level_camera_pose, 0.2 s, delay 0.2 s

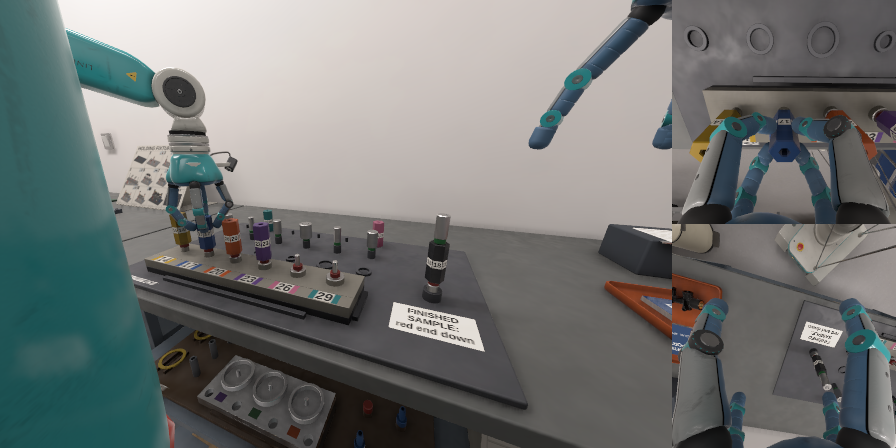R 231 -14 160, 0 100 0, -64 0 77, 126, tips 0 -73 123, 72 0 123, 0 72 123, -72 0 123. L -248 127 404, 1 100 -1, 91 0 43, 25, tips 0 19 122, 19 0 122, 0 -19 122, -20 0 122. Base. Head 50 18. Camera 1080, 0 30 95, 100 0 0
R558496290500600500436500577126t500500500i500500500m500500500r500500500 L438532351501600499591500543025t500500500i500500500m500500500r500500500 B500500500 E500500

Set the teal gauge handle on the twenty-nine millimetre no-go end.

L438526351501600499590500543051t500513501i514500501m500486501r487500501
